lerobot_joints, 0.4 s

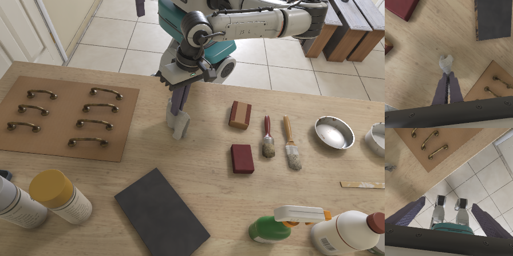R joints 136 -2 -97 71 -44 97 -107, 366 69 250, 0 0 -100, 0 -100 0, 128. L joints -22 111 31 106 106 -81 -64, 438 411 98, 19 0 -98, 98 0 19, 6. Torso joints 230. Camera 728 748 666, -41 -37 -83, -75 65 8
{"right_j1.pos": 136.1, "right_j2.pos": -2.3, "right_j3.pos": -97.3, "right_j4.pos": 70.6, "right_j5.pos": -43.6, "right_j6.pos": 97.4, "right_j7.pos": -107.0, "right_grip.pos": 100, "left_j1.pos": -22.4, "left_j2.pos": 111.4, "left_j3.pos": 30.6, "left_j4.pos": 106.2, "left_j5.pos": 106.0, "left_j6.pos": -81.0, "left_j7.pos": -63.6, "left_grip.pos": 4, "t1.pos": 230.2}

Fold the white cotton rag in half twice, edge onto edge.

{"right_j1.pos": 136.1, "right_j2.pos": -2.3, "right_j3.pos": -97.2, "right_j4.pos": 70.5, "right_j5.pos": -43.6, "right_j6.pos": 97.5, "right_j7.pos": -107.0, "right_grip.pos": 100, "left_j1.pos": -26.1, "left_j2.pos": 113.4, "left_j3.pos": 33.0, "left_j4.pos": 96.5, "left_j5.pos": 104.8, "left_j6.pos": -74.1, "left_j7.pos": -70.6, "left_grip.pos": 3, "t1.pos": 229.8}
